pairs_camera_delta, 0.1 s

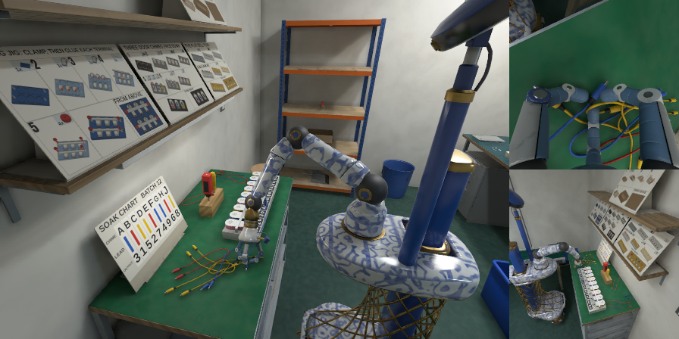R -33 388 1108, -11 99 -7, -94 -13 -33, 20, tips 0 -18 132, 16 10 133, -15 8 132. Base. Camera 837, 0 -90 -43

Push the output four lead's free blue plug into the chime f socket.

position x=+0 y=+6 z=+0 rotation rx=-0.3 ry=+0.1 rz=-0.1 grip=+4 thumb thumb_x=+0 thumb_y=-2 thumb_z=+2 index index_x=+1 index_y=+0 index_z=+0 middle middle_x=-5 middle_y=-1 middle_z=+2
